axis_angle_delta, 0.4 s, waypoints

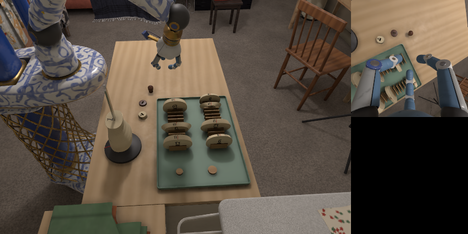R 492 -79 253, -17 38 -91, 82 57 8, 37, tips 0 -27 147, 22 13 146, -23 14 147. Base. Camera 475 -846 803, 5 66 -75, 100 -8 0

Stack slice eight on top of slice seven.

position: 10.1 0.4 -5.5; rotation: -0.34 -0.46 0.82 31.7; gripper: 3.7; index: 0.0 0.0 0.0; middle: 0.0 0.0 0.0
base: 0.0 0.0 0.0
